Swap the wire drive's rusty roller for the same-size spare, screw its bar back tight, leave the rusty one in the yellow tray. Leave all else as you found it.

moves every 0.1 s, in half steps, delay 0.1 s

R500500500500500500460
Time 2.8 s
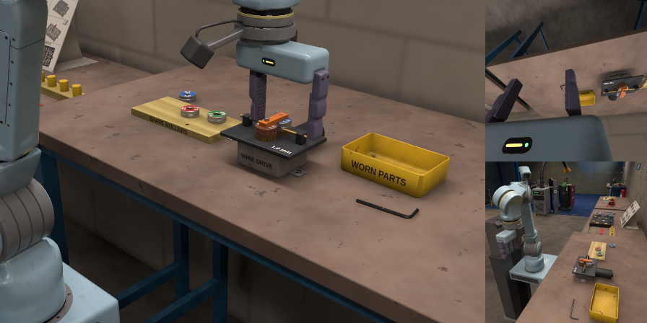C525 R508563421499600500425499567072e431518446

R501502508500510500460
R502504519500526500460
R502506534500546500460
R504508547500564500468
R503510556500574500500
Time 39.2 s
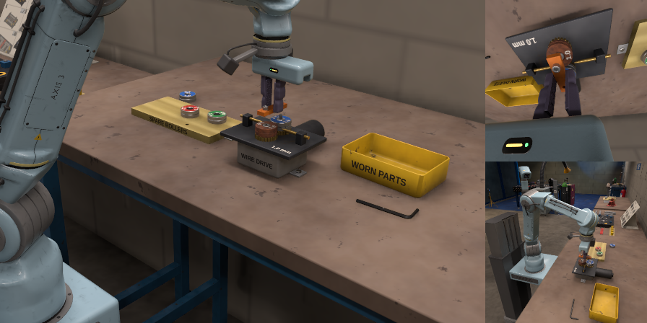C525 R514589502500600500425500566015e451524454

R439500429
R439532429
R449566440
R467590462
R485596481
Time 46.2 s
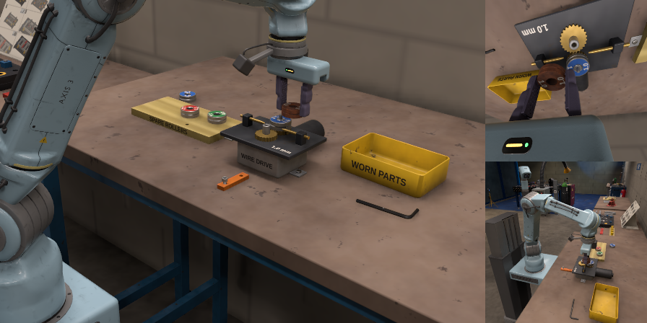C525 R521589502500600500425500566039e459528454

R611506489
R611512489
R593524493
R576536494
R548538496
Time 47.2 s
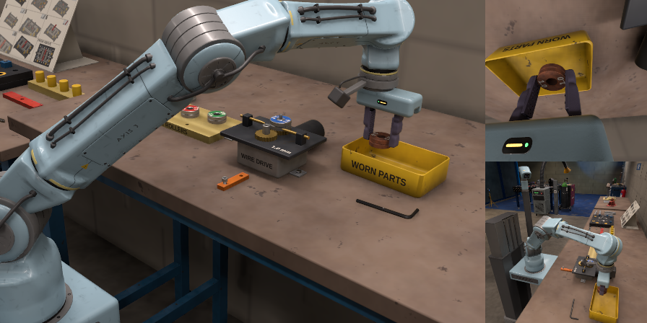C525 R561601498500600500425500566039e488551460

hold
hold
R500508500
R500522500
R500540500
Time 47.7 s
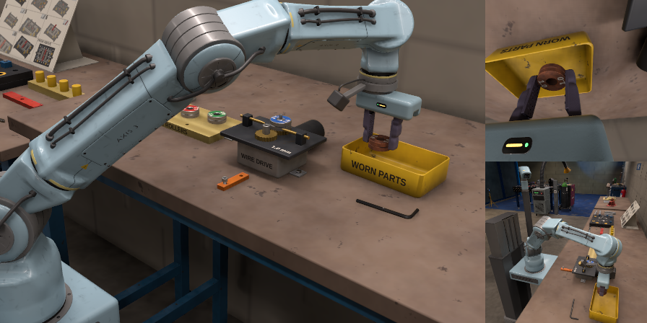C525 R561602498500600500425500566039e489551460

R500552500e510512484
R500546500
R500532500
R500518500
R501514497
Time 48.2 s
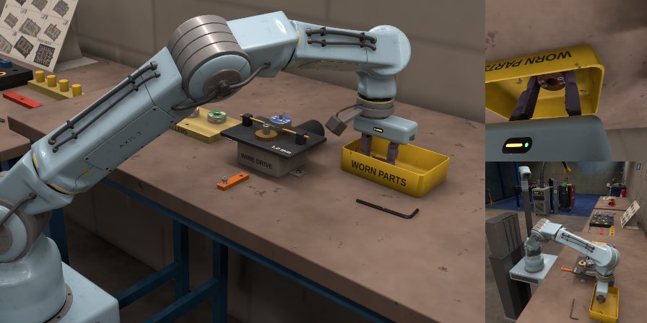C525 R561614498500600500425500566039e491554457

hold
hold
R500506500
hold
R500500500
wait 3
R500500500500500500510
hold
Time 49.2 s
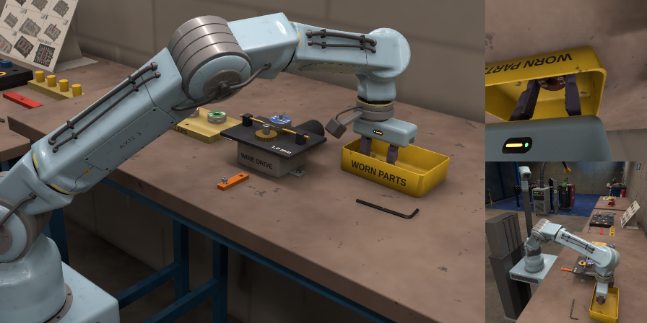C525 R561615498500600500425500566039e491554457

hold
hold
hold
R500498500
R498496501
R498484501
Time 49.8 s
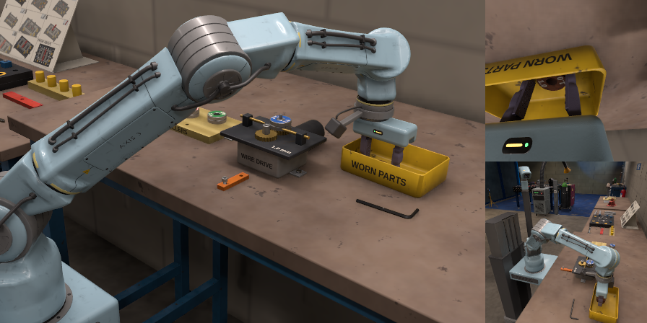C525 R560614498500600500425500566049e491554457

R498472501
R493456508
R483444516
R459442541
R434452567
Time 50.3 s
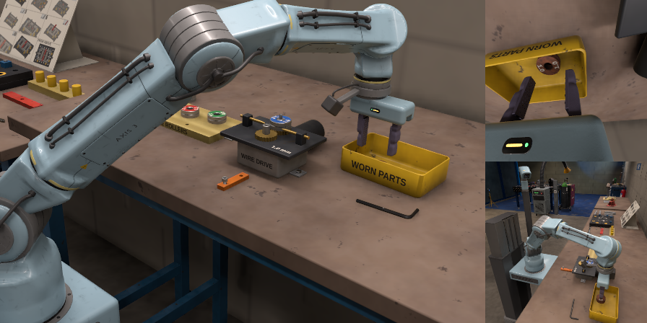C525 R558604501500600500425500566049e488551459

R417472584e461464525
R412488591e465468525
R412498591e468472530
R410500592e467476535
R409500590e471484537
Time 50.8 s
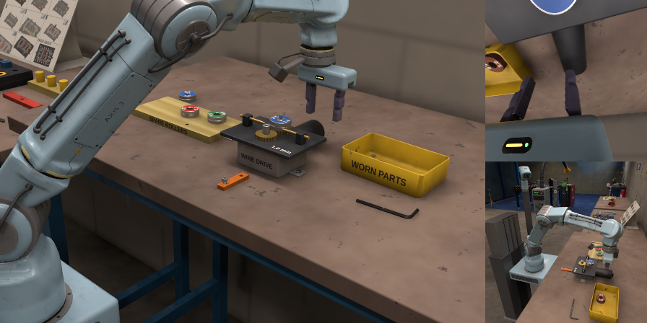C525 R537598522500600500425500566049e478541466

R411500589
R412500591
R413500590
R410500592
R411500589e483504549
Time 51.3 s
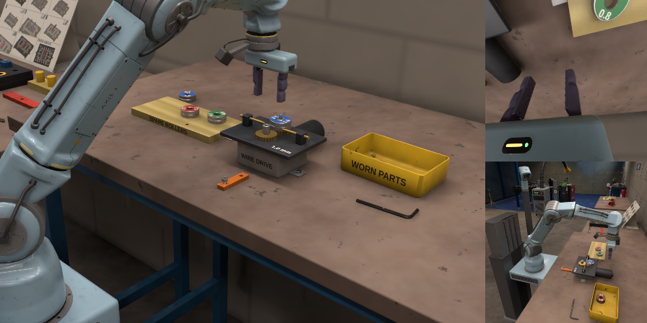C525 R510598550500600500425500566049e470538478

R411500589
R413500588501500502500
R411500589
R411500589
R414504587e477524570
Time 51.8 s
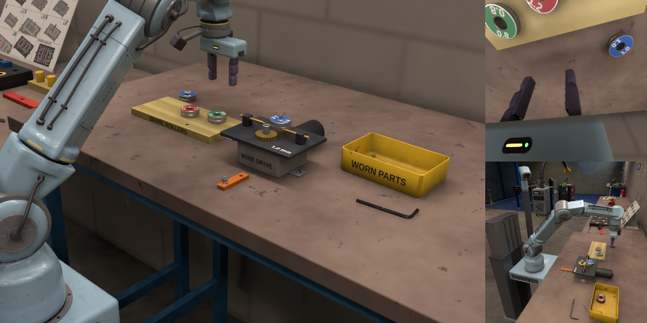C525 R488598572500600500425500566049e464540494

R420508580e480528566
R437512564
R454514545
R478516523
R492516510
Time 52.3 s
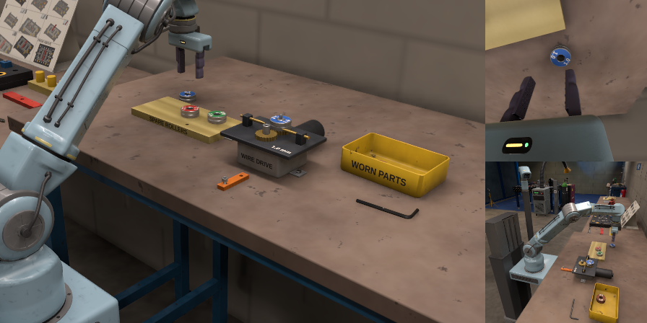C525 R469601591500600500425500566049e458546511

R497510503
hold
hold
hold
R499514503
R497530508
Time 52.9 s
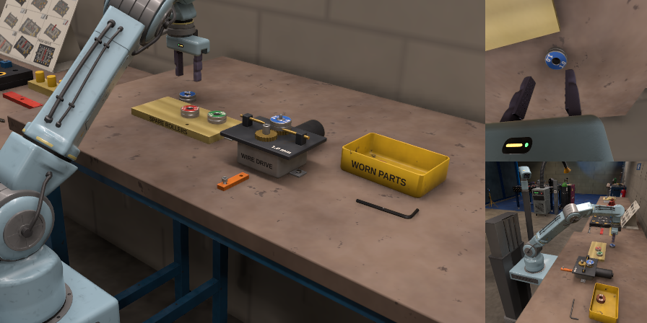C525 R468603593500600500425500566049e458547512

R497546508
R499550503
R499542498
R502530499
R504514498
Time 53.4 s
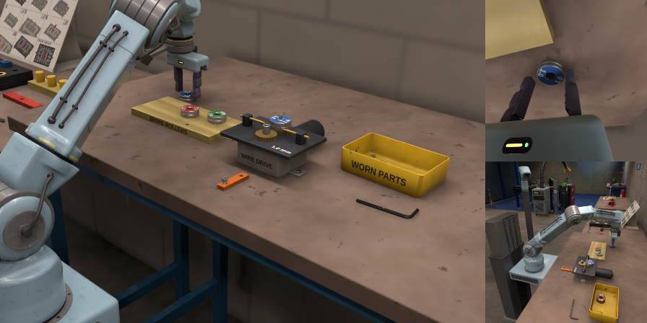C525 R467614594500600500425500566049e460550514

R504504498
R501500497
R499500498500500500460
R502500499500500500460
R502500499500500500460
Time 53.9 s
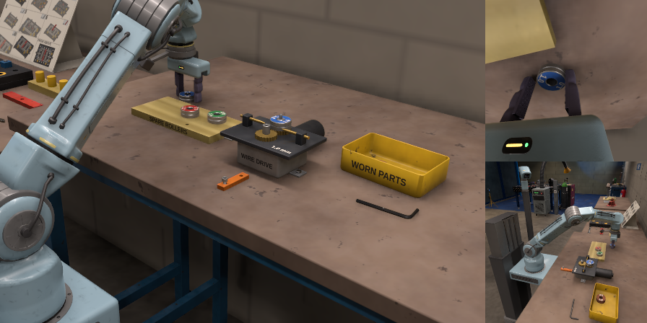C525 R468616593500600500425500566049e460550513

R500500500500500500460
hold
hold
R500500500
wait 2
R500486500
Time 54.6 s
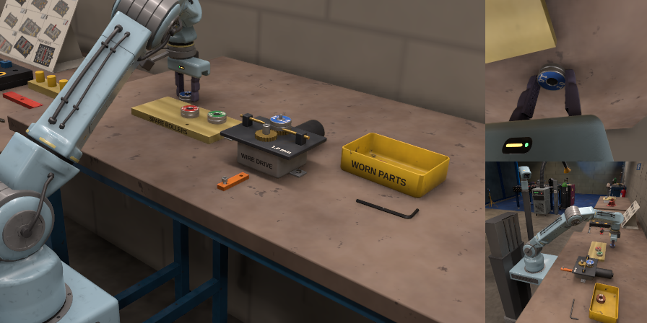C525 R468616593500600500425500566039e460550513

R500470500e498496496
R499450498
R503434497
R505410487
R513396470
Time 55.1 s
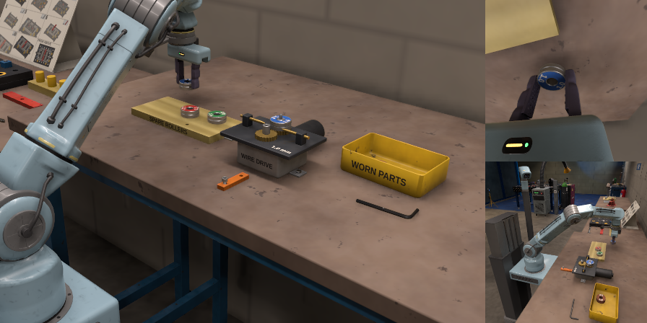C525 R468606593500600500425500566039e459548512

R527408444
R540430418
R547460401e508452411
R550484394e508456406
R553496390e497460407
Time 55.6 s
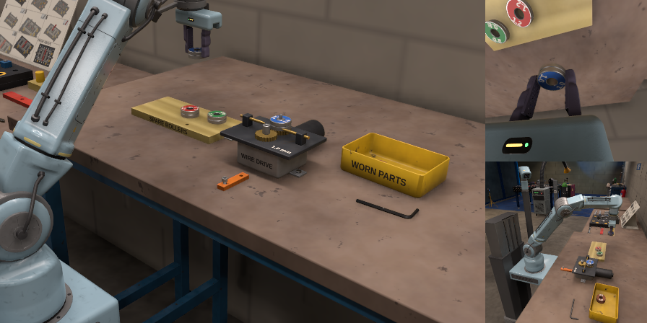C525 R476585576500600501425499566039e456536496

R551498391e488464415
R551498391e481468421
R553498390e478472427
R552498388e475476435
R551500391e473480442
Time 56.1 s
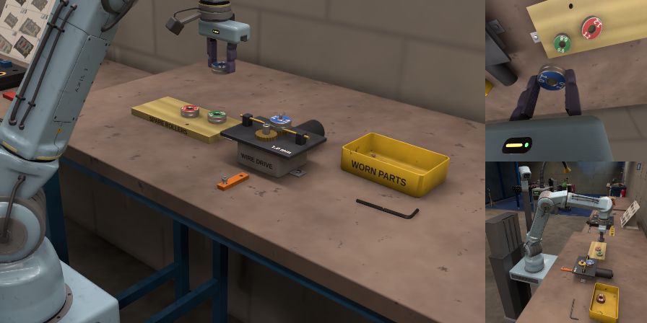C525 R490584545500600501425499566039e453526473

R554500392e475482450
R553500390499500498500e476486456
R549500396
R544502408
R534506430
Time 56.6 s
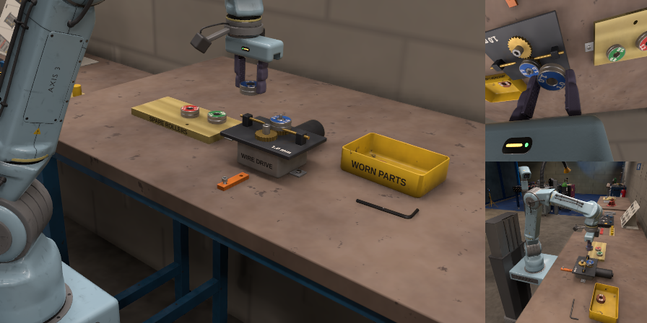C525 R504584515500600501425499566039e446522459

R522508452
R514508474
R509508485
hold
hold
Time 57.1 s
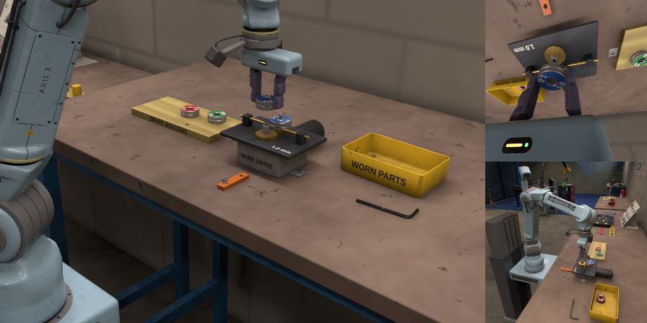C525 R510586503500600501425499566039e445522456

hold
hold
R500514500
R500528500
R500534500
R500532500
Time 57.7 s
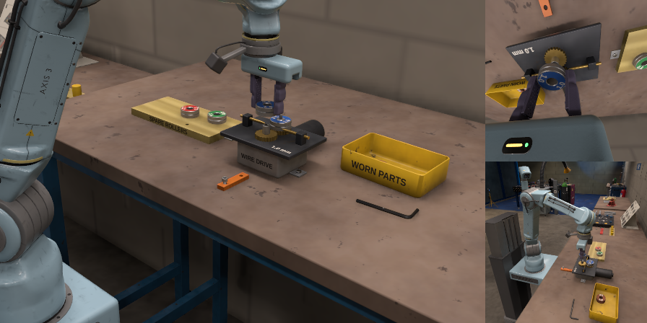C525 R510590503500600501425500566039e446522455

R501528502
R500524500
R500520500
R500518500
R500512500
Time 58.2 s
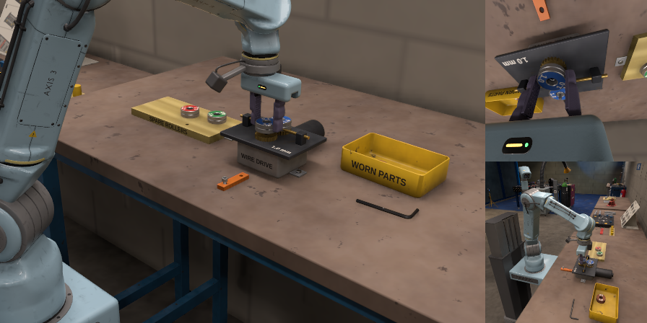C525 R510597503500600501425500566039e448523455

hold
hold
R500500500
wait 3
R500500500500500500510
hold
hold
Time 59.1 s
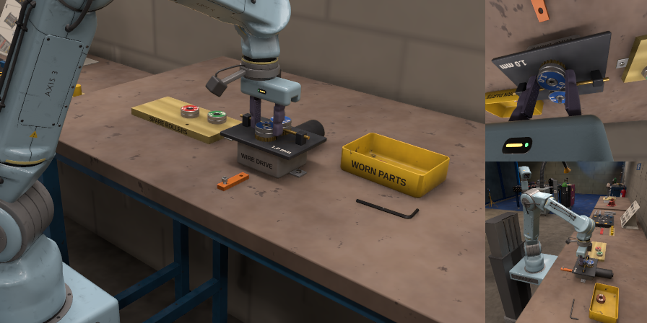C525 R510599503500600501425500566043e448523455

hold
hold
R498498501
R497492503
R499480503
R495472494
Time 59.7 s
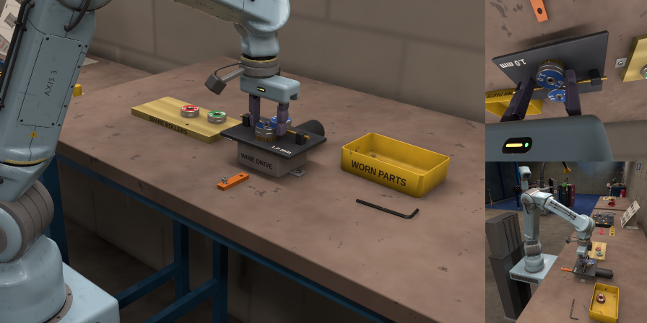C525 R510597503500600501425500566049e448523456

R483472477
R470478459
R455494435
R451514426498500501476
R459540439
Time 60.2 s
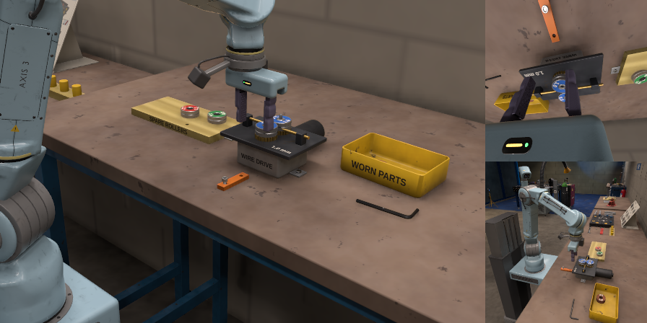C525 R504593494500600501425499566049e435519455

R477556464
R489550481500500500500
R494536492
R497524499
R500514500
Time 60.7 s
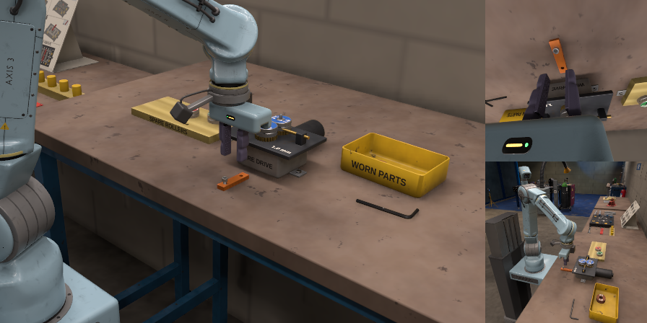C525 R497605485500600500425500566025e429518455

R500506500
R500502500
hold
hold
R501512502
R503526501
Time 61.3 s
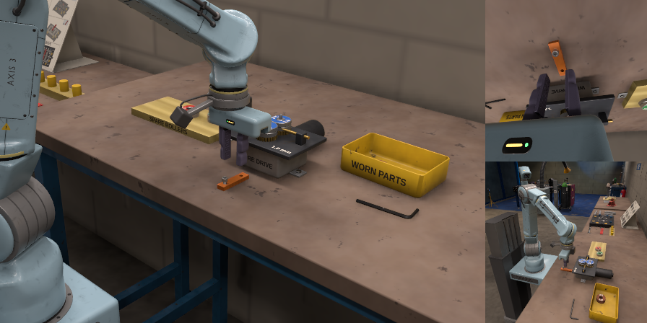C525 R497606485500600500425500566025e430518455

R502536499
R500536500
R500532500
R502524499
R502512499
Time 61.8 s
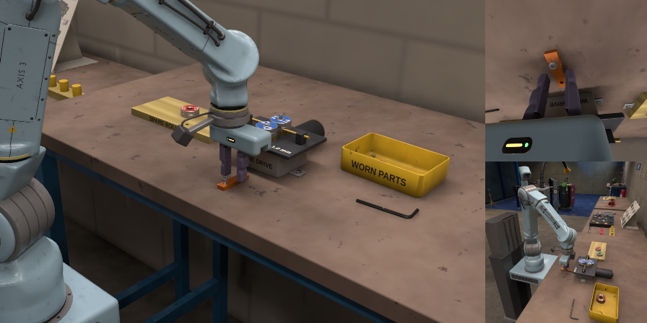C525 R497614485500600500425500566025e436519454

R503504497
R503500497
hold
hold
R500500500500500500475
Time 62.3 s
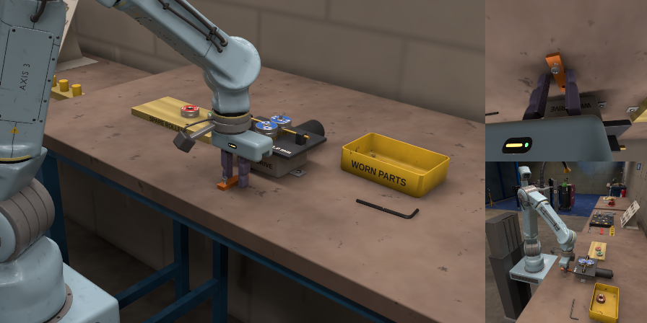C525 R498616484500600500425500566025e438519453

hold
hold
hold
hold
hold
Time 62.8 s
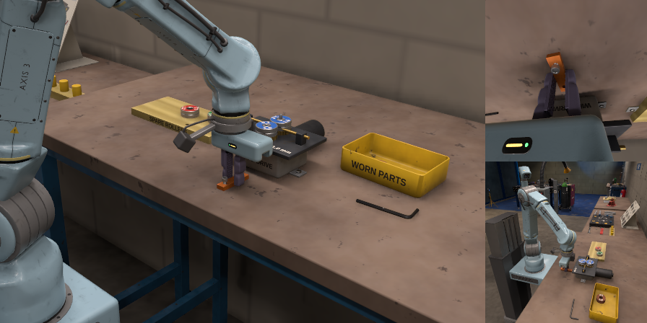C525 R498616484500600500425500566015e438519453

hold
hold
R500488500
R500474500
R500456500
R501440502
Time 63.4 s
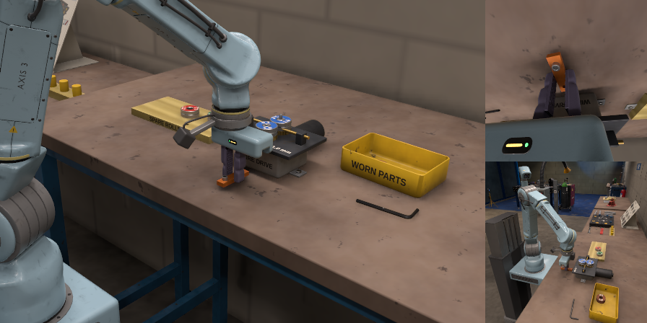C525 R498615484500600500425500566015e436519454

R506418508
R515404518
R533414538
R551432558e561512490
R561466567
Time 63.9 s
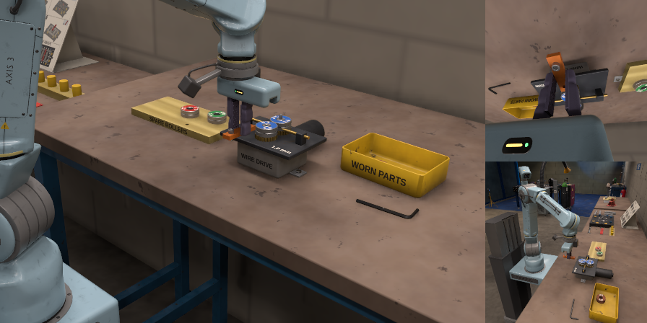C525 R501592489500600500425500566015e431518456

R559494563
R544508553
R529510535
R516508517
R509510509
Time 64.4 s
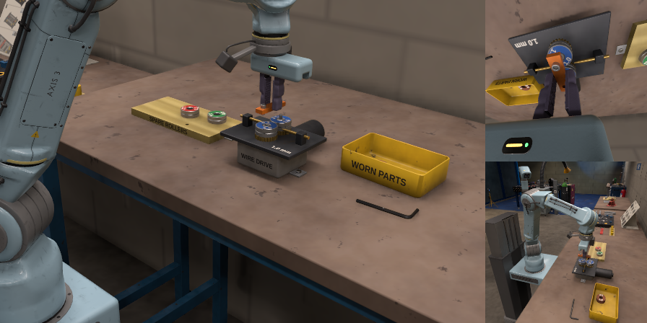C525 R515589503500600500425500566015e450523456

hold
R501502502
hold
hold
R500508500
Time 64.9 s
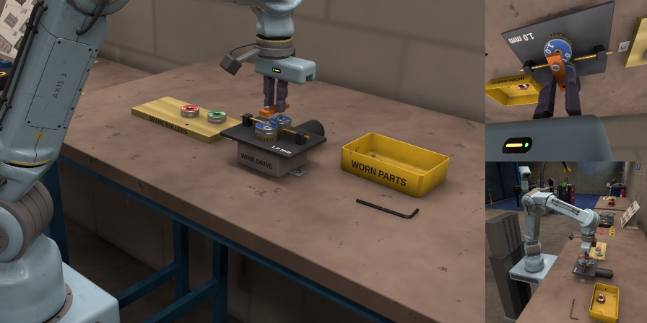C525 R516590505500600500425500566015e452524456

R500516500
R500516500
R500512500
R500508500
hold
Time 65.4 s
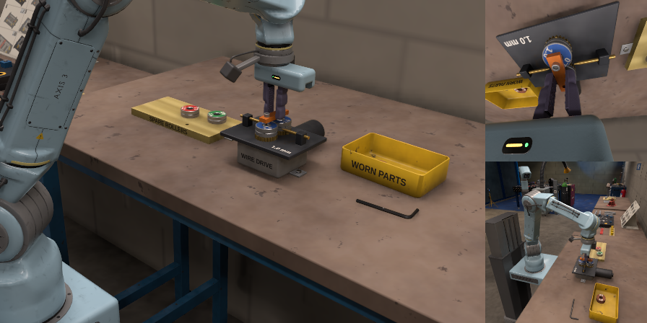C525 R516593505500600500425500566015e453525456

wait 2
R500502500
R500506500
R500508500
R500506500500500500510
R500504500
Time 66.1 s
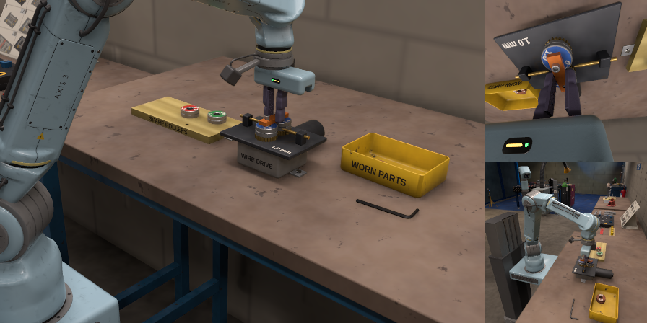C525 R516595505500600500425500566015e453525456

hold
hold
R500500500
R498492501
R496484500500500500494
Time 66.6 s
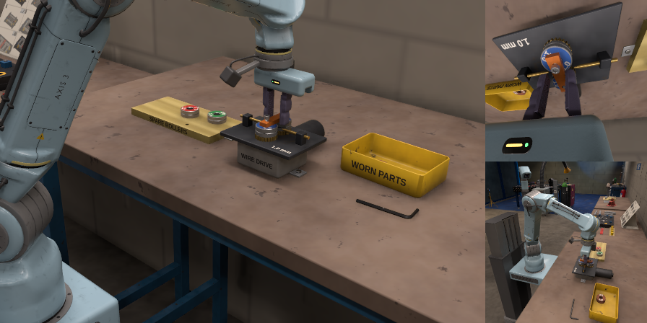C525 R516595505500600500425500566025e453525456

R485486487
R477492473500494500493
R481496473500458500500
R493498485500420500500e495500480
R500500491500402500500e510504478
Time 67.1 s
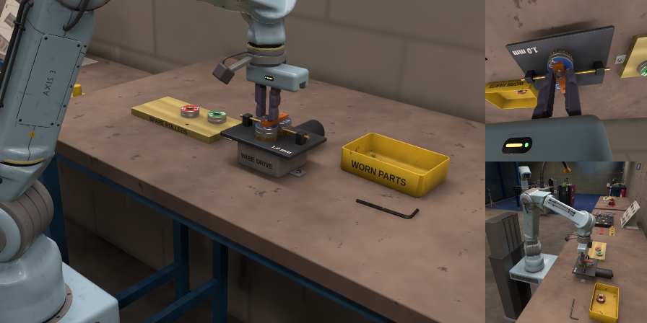C525 R512592501500600500417500555016e447522455

R500500491499398498500e510504478
R499500494499398498500
R502500495500396500500
R504500494500396500500
R504500494500394500500
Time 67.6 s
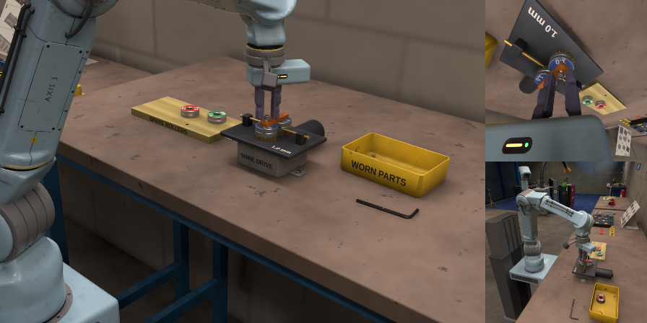C525 R512592499500600500407500464016e450524449

R505500496499406498500e520512476
R506502499500446500500
R503502503500484500484
R500500504500498500500
hold
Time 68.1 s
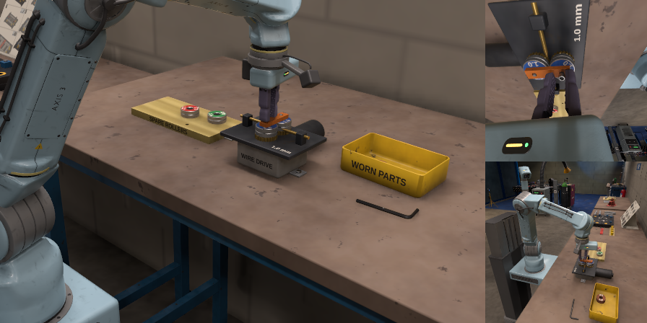C525 R513593498500600500447500415016e454526444

hold
hold
hold
R499500498500510500500
R498500501500550500500
